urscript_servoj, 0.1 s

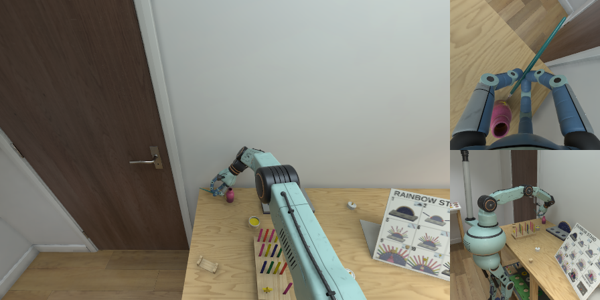R joints 7 71 45 42 73 -27, 672 71 89, -2 64 -77, 100 3 0, 4, tips 0 -12 147, 7 6 144, -6 6 145. Torso joints 317. Base. Head -15 35. Camera 54 187 787, 79 -22 -57, -27 -96 0
servoj([0.1300, 1.2405, 0.7796, 0.7352, 1.2686, -0.4705])
rq_move(248)
set_thumb([0.000, -0.012, 0.147])
set_index([0.007, 0.006, 0.144])
set_middle([-0.006, 0.006, 0.145])
set_torso([0.317])
set_base([0.000, 0.000, 0.0000])
set_head([-0.2703, 0.6077])

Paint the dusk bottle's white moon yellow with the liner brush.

servoj([0.1300, 1.2407, 0.7733, 0.7344, 1.2726, -0.4666])
rq_move(255)
set_thumb([0.000, -0.004, 0.143])
set_index([0.001, 0.001, 0.141])
set_middle([-0.001, 0.001, 0.141])
